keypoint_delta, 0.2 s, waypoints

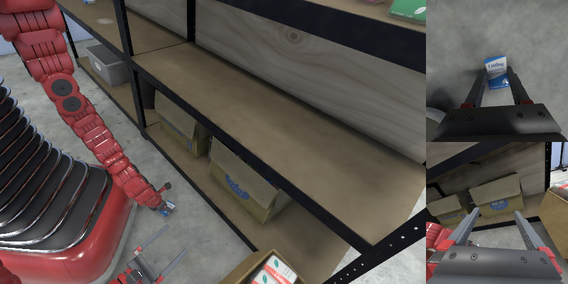R -74 706 294, 65 7 76, 68 39 -62, 80. L -159 1008 578, 26 92 29, 74 0 -67, 43. Camera 1028, 4 69 72, 100 -6 0

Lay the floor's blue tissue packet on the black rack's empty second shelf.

R500500500500500500500500500 L495441494496501503503501497
